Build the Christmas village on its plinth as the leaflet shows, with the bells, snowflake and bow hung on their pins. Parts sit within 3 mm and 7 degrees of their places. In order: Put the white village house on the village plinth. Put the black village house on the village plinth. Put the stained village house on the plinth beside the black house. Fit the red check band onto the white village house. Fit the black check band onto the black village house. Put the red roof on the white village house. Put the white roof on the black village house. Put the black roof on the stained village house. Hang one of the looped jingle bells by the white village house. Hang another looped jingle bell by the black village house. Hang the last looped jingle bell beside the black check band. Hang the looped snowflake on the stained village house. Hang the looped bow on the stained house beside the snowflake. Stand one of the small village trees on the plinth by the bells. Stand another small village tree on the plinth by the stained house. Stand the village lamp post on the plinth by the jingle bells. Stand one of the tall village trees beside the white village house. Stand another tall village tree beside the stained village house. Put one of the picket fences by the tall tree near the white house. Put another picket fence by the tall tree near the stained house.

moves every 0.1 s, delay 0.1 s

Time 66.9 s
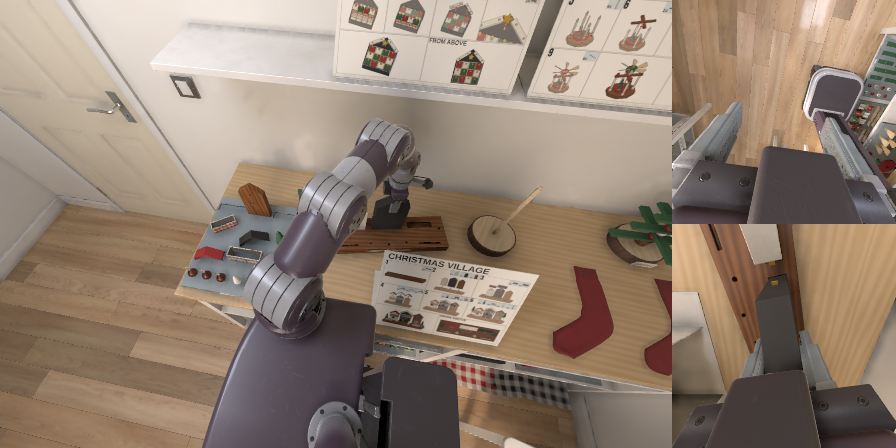C559 R549699386500600500496500600036e522591346 L393659136500600501517499599094e427547162 E420559

hold
hold
hold
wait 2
R500490500
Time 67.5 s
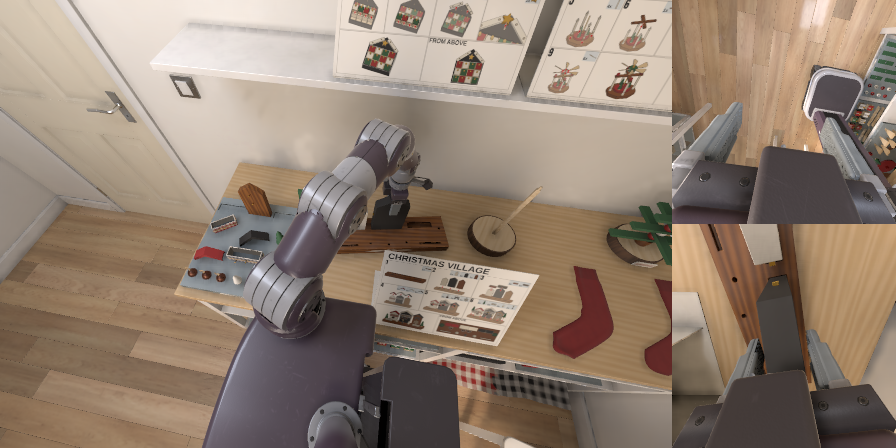C559 R549699385500600500496500600052e522591345 L393659136500600501517499599094e427547162 E420559

R500480500
R500474499
R499474499
R494477499
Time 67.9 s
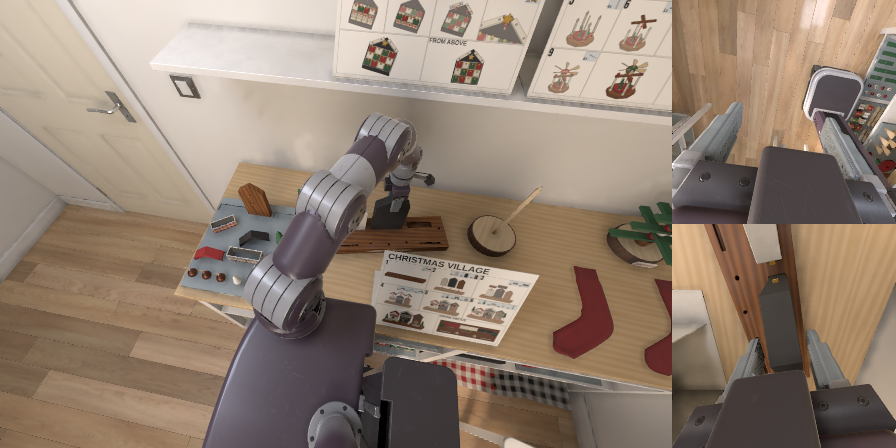C559 R550693385500600500496500600052e521586344 L393659136500600501517499599094e427547162 E420559

R486482500
R472490500500501501500
R459497499500502501500
R449500500500503500500
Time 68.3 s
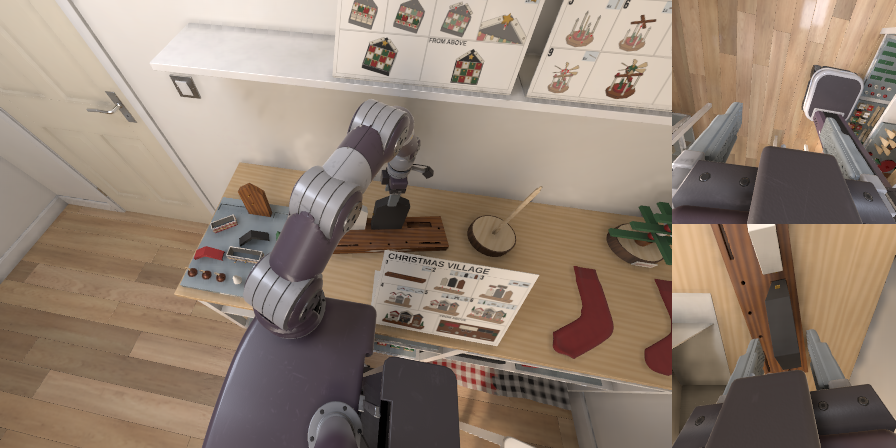C559 R544686386500600501496499600052e517579343 L393659136500600501517499599094e427547162 E420559

R443500500500503500516
R441500502501503501500
R440500503501502501500
R440501505500502501500
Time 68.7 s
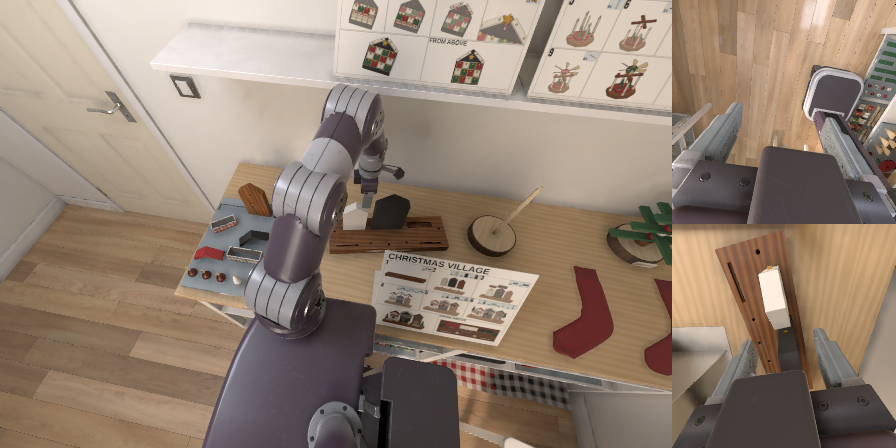C559 R522686386500600501501499600068e505573345 L393659136500600501517499599094e428547162 E420559

R440501506500503501500
R441500508501503501500
R441500509501503501500
R441500509501503501500
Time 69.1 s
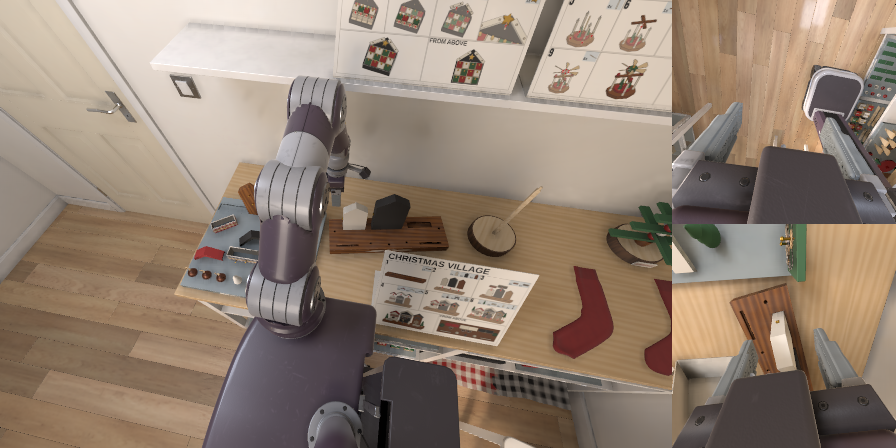C559 R498686388500600502505498600068e491571348 L393659136500600501517499599094e428547162 E420559

R441500509501503501500
R441500509501502501500
R441500508501502501500
R441500508501503501500
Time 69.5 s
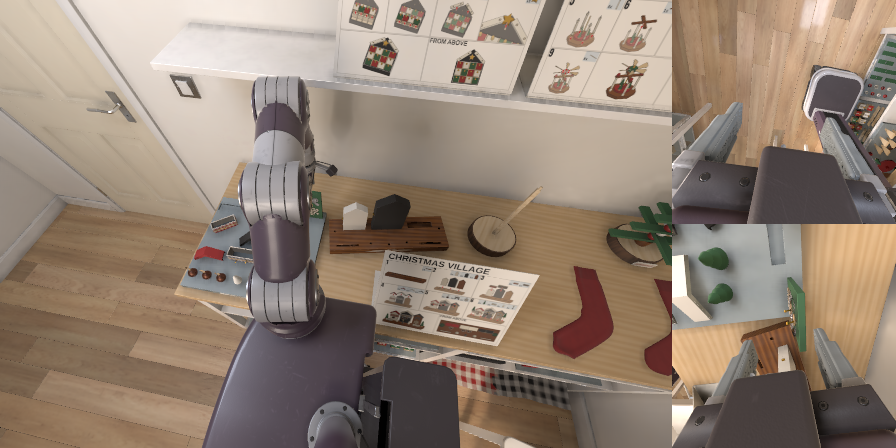C559 R473687392501600503509497600068e476572349 L393659136500600501517499599094e428547162 E420559

R441500509501503501500
R441500507500503501500
R441500507501503501500
R444499507
